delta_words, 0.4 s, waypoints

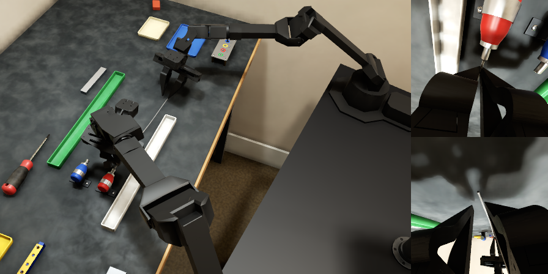R -39 900 873, -34 81 -48, 90 13 -42, 18. L -149 882 602, 5 99 12, -94 1 34, 2. Camera 924, 7 78 62, 100 -9 0

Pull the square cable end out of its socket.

R right 3 down 7 close 1 L up 1 tipaway 0 close 2
